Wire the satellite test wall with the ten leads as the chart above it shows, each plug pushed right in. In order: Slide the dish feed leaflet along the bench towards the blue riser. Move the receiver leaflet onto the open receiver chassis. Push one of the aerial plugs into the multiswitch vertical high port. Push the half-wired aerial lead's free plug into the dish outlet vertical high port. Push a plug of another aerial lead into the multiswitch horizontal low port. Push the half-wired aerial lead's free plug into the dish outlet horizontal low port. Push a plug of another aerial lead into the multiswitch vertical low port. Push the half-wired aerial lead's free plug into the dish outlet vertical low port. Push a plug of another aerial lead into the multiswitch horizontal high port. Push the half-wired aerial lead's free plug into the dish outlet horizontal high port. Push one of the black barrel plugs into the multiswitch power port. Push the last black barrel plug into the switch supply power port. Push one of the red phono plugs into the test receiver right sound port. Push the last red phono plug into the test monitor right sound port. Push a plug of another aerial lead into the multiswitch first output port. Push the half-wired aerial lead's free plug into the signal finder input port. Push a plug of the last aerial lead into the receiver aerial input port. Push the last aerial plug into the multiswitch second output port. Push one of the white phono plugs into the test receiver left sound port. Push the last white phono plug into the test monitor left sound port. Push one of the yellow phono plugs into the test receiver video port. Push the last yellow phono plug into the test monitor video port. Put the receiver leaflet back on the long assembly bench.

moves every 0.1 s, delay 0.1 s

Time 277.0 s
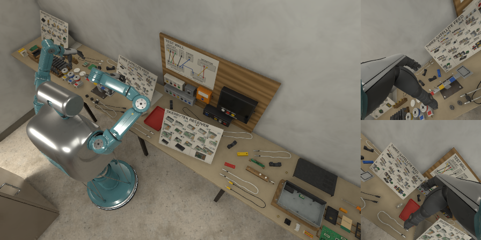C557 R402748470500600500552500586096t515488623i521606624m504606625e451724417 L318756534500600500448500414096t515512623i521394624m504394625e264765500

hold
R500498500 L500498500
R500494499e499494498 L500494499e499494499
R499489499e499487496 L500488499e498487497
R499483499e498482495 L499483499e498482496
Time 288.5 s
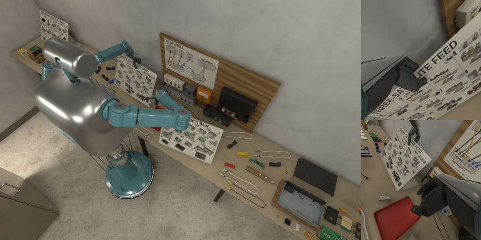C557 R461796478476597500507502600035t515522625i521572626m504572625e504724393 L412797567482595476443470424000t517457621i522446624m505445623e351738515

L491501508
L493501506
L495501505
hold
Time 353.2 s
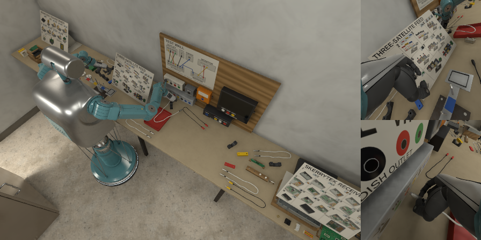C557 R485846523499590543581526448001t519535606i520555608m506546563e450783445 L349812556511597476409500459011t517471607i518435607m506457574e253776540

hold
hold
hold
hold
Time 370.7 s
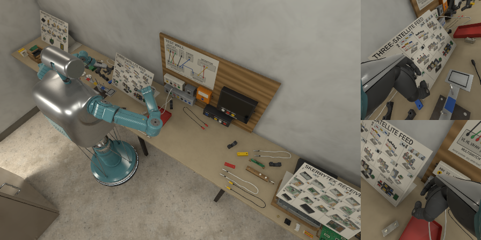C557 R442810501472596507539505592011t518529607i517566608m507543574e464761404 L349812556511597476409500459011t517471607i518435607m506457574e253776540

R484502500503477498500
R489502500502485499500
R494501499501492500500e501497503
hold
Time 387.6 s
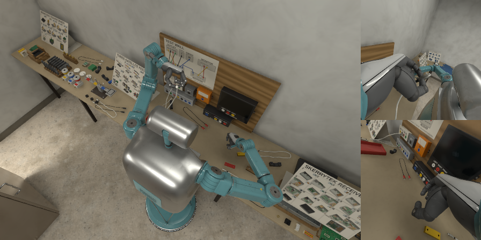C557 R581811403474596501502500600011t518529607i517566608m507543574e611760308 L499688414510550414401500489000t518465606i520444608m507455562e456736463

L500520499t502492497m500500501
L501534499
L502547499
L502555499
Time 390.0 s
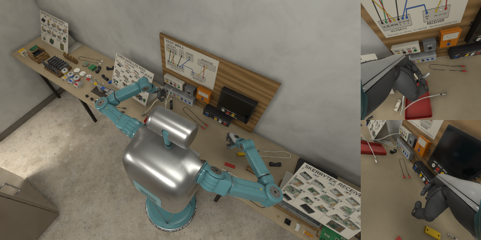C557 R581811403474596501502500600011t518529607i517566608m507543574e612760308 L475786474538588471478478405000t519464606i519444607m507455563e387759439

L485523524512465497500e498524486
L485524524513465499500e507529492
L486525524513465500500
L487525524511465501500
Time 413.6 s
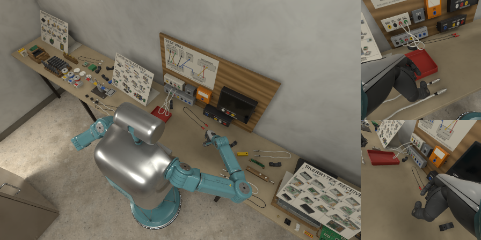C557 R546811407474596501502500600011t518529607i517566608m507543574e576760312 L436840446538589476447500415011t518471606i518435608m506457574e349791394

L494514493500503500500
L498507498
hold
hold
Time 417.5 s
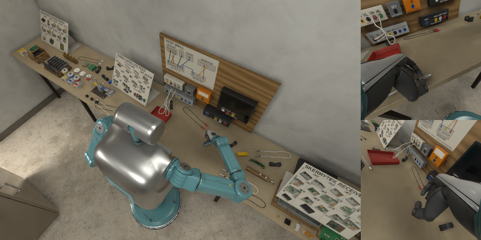C557 R546811407474596500502500600011t518529607i517566608m507543574e576760312 L459856423537589475445500416000t518465606i520444607m506456563e370804372

L514502492e505504504
L509502495e501502505
L504502497e500501504
Le499500501
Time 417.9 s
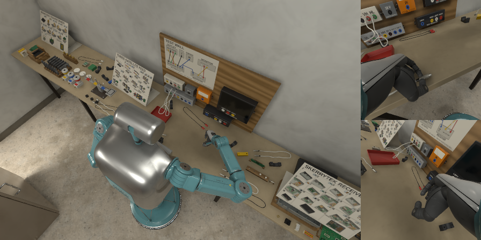C557 R546811407474596501502500600011t518529607i517566608m507543574e576760312 L466857419537589475445500416000t518465606i520444607m506456563e373806373

L500500500
hold
hold
L503500499
L507500497t501494497i500506497m500499500
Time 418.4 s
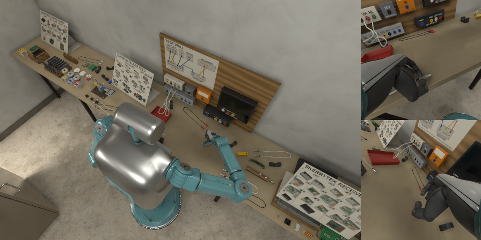C557 R546811407474596500502500600011t518529607i517566608m507543574e576760312 L466857419538589475445500416000t518465606i520444607m506456563e373806373

L511500496t500498499i500502499m500499500e507504502
L514500495t500501500i500499500m500501500e506505507
L514500496t500501500m500501500e506505507
L511500497t500502500i500498500e505503505
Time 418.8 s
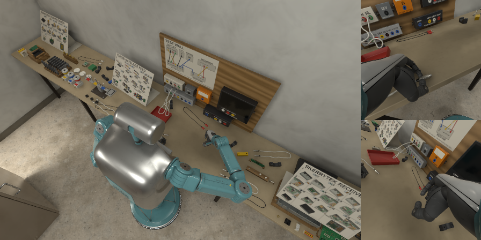C557 R546811407474596500502500600011t518529607i517566608m507543574e576760312 L471857417537589475445500417002t518466606i519443608m506456563e376807373

L506499498t500503500i500498500e501502506
L502498499t500506501i500493500m500500502e498501506
L500494500i499493500m500501506e497500504
L500488500t499502500m500500507
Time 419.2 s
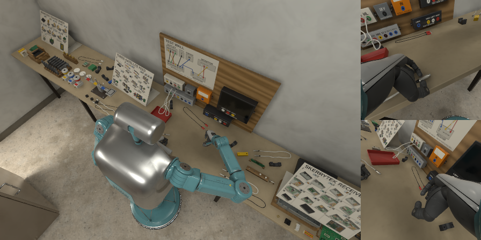C557 R546811407474596500502500600011t518529607i517566608m507543574e576760312 L474856416537589475445500416010t518471607i519437608m506456565e376808376

L499480502500499500500m500500506
L499473506i499500500m500500506
L497467515500497500500
L495465526500494500500
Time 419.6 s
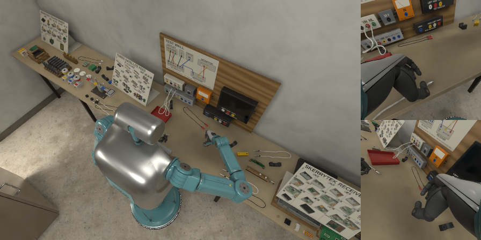C557 R546811407474596501502500600011t518529607i517566608m507543574e576760312 L473846418538589476446500416011t517471606i518435608m506457572e376808376

L493472538499492500500
L492484545499491499500
L492503543500491500500
L493518534501493500500
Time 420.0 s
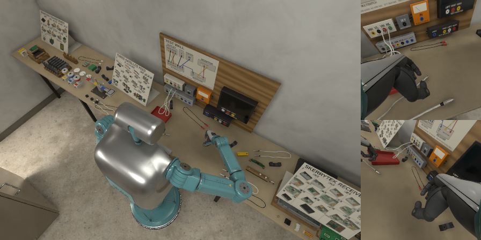C557 R546811407474596501502500600011t518529607i517566608m507543574e576760312 L470837435541589480457500410010t517471606i518435608m506457574e379811383

L496521521501496500500
L498517509500498500500m500500501
L499509503
hold
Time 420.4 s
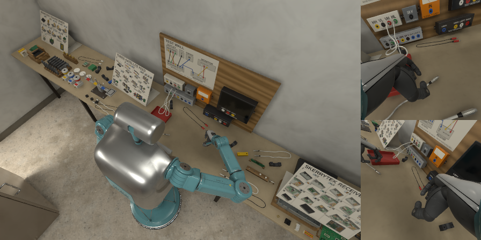C557 R546811407474596500502500600011t518529607i517566608m507543574e576760312 L469845443542589482462499408010t517471606i518435608m506457574e380811387

hold
hold
L505504498501496502500
L510510497502492504500e517505490
L516516496502488507500e523505492
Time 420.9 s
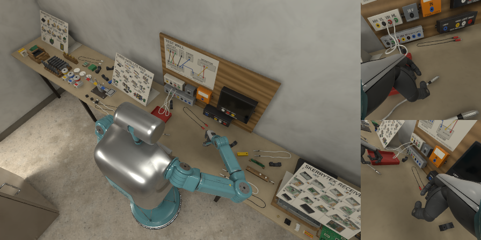C557 R546811407474596500502500600011t518529607i517566608m507543574e576760312 L470846443541590485466500406010t517471606i518435608m506457574e382812385

L518519496503486508500e527505494
L514517496503490506500e519504499
L508515496501494503500e507503505
L502512496e499500506
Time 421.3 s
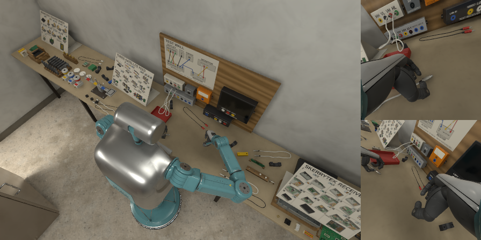C557 R546811407474596500502500600011t518529607i517566608m507543574e576760312 L476855441534594494482500402010t517471606i518435608m506457574e391814384

L499508494t500497500i500503500e494499504
L499505493t500495500i500505500e494499503
L499504494500500501500e494499504
L499503497i500505500e495499506
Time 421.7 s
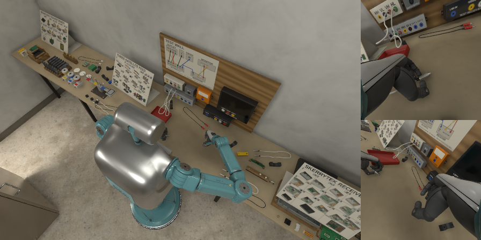C557 R546811407474596501502500600011t518529607i517566608m507543574e576760312 L476857439534594494482500402005t517467606i518439608m506457574e389814385

Li500505500e496500507
Lt500499500i501505500
Lt500498500i500501500
Lt500495497i501506496m500500499
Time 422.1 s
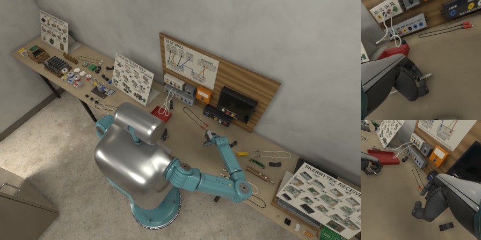C557 R546811407474596500502500600011t518529607i517566608m507543574e576760312 L476857439533594494483500402002t518466606i518443608m506457574e388814387

Lt501488493i502512492m500500497
Lt502483489i504517488
Lt502487493i502513493m500500497
Lt501490495i499510495m500500497
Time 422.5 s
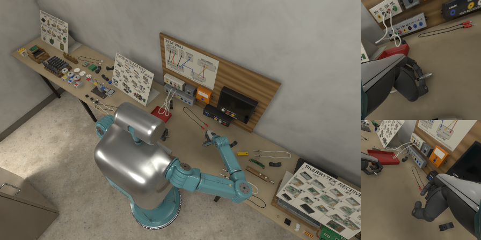C557 R546811407474596501502500600011t518529607i517566608m507543574e576760312 L476858438533594494482500402000t518464605i519444606m506457571e388814387

Lt501493497i501507497m500500497
L500500500m500500497
L500498500t501491495i502509495m500500497e497500504
L500495500i502509496m500500497e496500508
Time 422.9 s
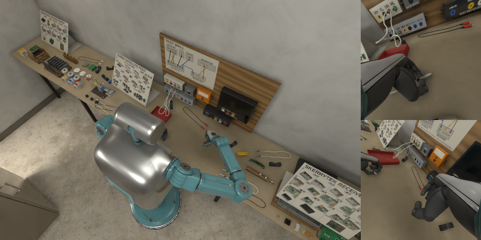C557 R546811407474596501502500600011t518529607i517566608m507543574e576760312 L476857438533594494483500402000t518465606i519444607m506457568e388814387

L500488500501501499500t501493496i501508496m500500497e494499507
L499481500501503496500m500500497
L495472500501507491500m500499498
L492464500502512485500
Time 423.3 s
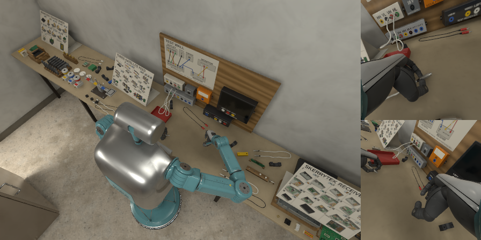C557 R546811407474596501502500600011t518529607i517566608m507543574e576760312 L475851438537593494479502402000t518465606i519444607m506457564e385813390

L489459500501519479500t501491496m500499499
L488456500498525477500t501489494i502510494m500499499
L489453499494529480500t501487493i502511493e446448577
L491453499491530486500t502484491i503514491e461434590
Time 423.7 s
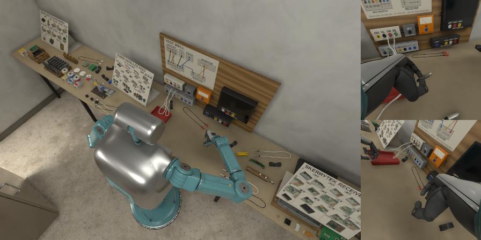C557 R546811407474596501502500600011t518529607i517566608m507543574e576760312 L472832437558578479453511413000t518465606i519445607m506455563e364803403

L493461500490525493500t502483490i502515490e480433580
L494470501491520498500t502482489i501516489e494442560
L495475501492517500500t503482489e501451545
L495476502493516500500
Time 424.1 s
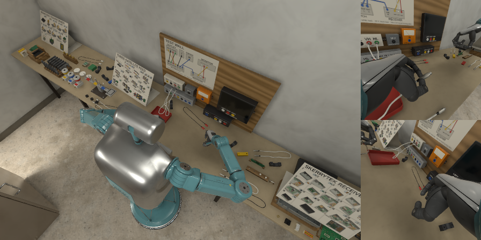C557 R546811407474596500502500600011t518529607i517566608m507543574e576760312 L469817435552569449426507433000t518464606i519445607m506455563e354778435

L496471502492517501500
L496461499491519502500
L497452496490520502500
L498443494489519502500
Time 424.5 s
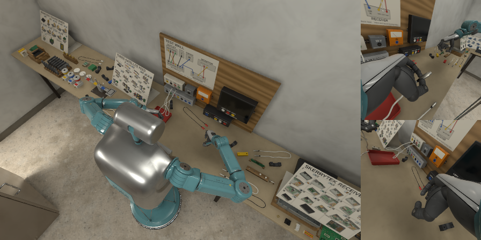C557 R546811407474596500502500600011t518529607i517566608m507543574e576760312 L466799434532561428410497457000t518464606i519445607m506455563e357765447

L499437494489515503500
L500435495491510504500
L501434496493504505500
L501434498496497505500
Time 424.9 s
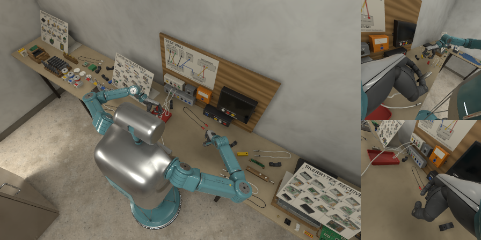C557 R546811407474596500502500600011t518529607i517566608m507543574e576760312 L465771432518553417405487472000t518464606i519445607m506455563e364761453

L501434499498491506500
L501434499501486505500
L503435498503484504500
L504437496505481503500
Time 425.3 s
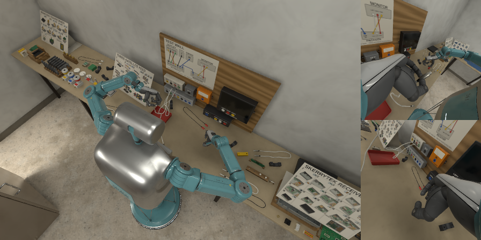C557 R546811407474596500502500600011t518529607i517566608m507543574e576760312 L466746432526555421411481458000t518464606i519445607m506455563e366753457

L506444497505479502500
L509457500504478500500
L512471505504478499500
L516483510503478498500
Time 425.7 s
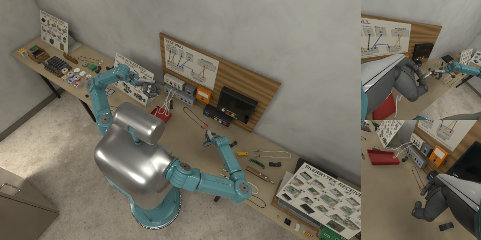C557 R546811407474596500502500600011t518529607i517566608m507543574e576760312 L470725432547561436429484431000t518464605i519444607m506455563e374740462

L518490513502478497500
L519493513503477496500
L518493513503477496500
L518493513503478497500
